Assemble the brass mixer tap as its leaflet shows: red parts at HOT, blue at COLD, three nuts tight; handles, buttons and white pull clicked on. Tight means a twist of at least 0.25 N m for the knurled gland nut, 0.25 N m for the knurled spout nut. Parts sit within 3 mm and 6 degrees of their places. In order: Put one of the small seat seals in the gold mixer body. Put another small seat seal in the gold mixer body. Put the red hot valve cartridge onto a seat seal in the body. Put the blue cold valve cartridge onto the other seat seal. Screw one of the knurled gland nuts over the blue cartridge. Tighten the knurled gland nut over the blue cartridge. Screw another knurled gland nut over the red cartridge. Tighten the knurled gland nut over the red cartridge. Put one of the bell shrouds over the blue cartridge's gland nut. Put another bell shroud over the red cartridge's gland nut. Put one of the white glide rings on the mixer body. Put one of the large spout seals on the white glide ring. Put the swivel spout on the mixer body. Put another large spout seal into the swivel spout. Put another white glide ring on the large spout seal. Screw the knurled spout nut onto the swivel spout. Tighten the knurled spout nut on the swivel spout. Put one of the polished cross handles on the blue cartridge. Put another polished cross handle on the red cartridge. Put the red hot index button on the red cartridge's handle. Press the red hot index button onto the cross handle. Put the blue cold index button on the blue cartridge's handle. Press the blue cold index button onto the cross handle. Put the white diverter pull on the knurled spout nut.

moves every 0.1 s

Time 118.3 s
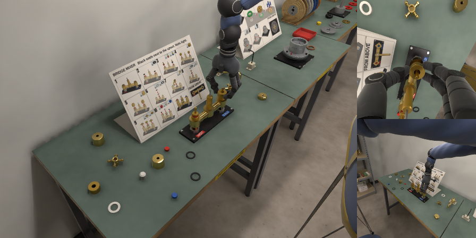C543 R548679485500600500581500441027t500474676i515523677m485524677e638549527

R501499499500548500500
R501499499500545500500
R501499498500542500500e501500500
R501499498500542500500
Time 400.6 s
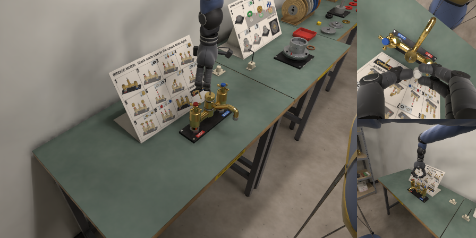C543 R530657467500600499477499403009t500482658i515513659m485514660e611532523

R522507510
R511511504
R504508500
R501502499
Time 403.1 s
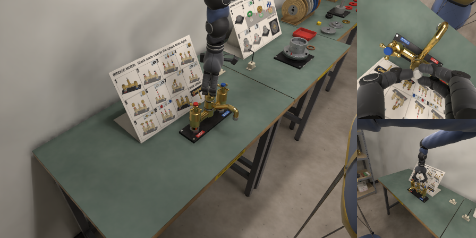C543 R534666470500600500477500403009t500482658i515513659m485513659e617537525

R501497498
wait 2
Rt500506498i500495498m500494497
Rt500502499i500498499m500498499
Rt500499500i500501500m500501500
Rt500498500i500502500m500502500
Rt500497500i500503500m500503500
Rt500496500i500504500m500504500
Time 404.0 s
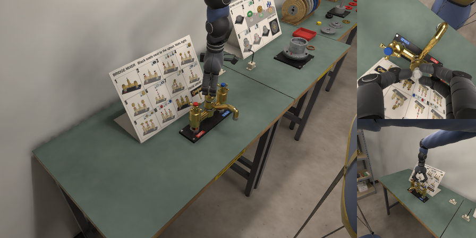C543 R534665470500600500477500403014t500479659i515516660m485516660e617537525

Rt500488500i500515500m500515499
R500499499t500489501i500515500m500518499
Rt500492501i500511500m500512500
Rm500504500
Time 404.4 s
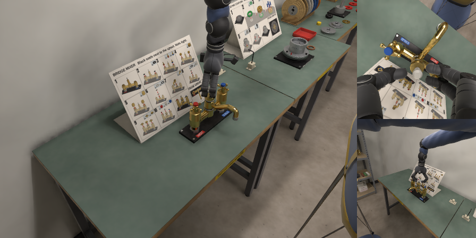C543 R534665470500600500477500403041t500468659i515530660m485532660e617537525

hold
Rt500500499
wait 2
R500497499
R500488499e503494500
R501478498e505488500
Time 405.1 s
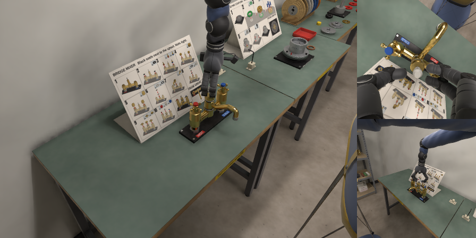C543 R534664470500600500477500403040t500467658i515530660m485531660e617535524

R501468495e506485500
R501462490e506484500
R500458483e502482499
R500459477e496479497
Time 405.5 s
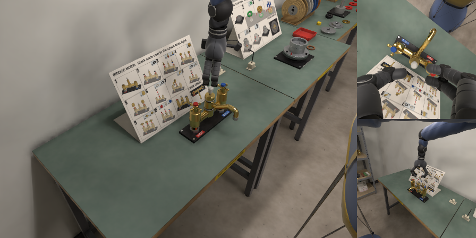C543 R534648467499600500477500403040t500467658i515530660m485531660e619528524

R499464474e488469493
R499472474499500499500e489470493
R500485479
R501497486
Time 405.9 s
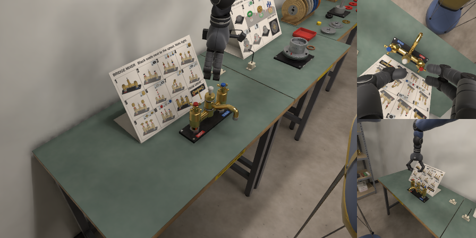C543 R534637458499600500477500403040t500467658i515530660m485531660e614516521

R501501492
hold
hold
hold
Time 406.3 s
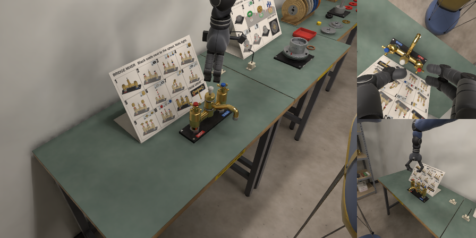C543 R534637456500600500477500403040t500467658i515530660m485531660e613517521

hold
hold
hold
hold
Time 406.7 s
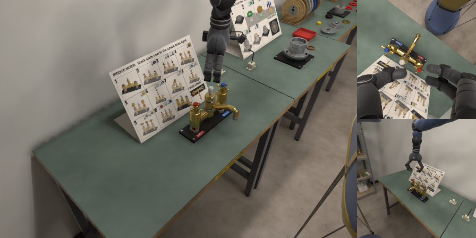C543 R534637455500600500477500403040t500467658i515530660m485531660e613517521

hold
hold
hold
hold
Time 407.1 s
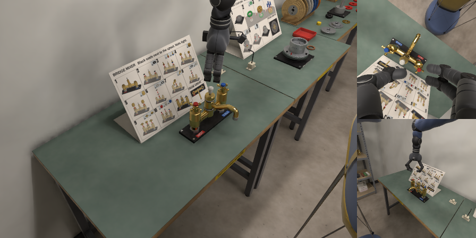C543 R534637456500600500477500403040t500467658i515530660m485531660e613517521

done
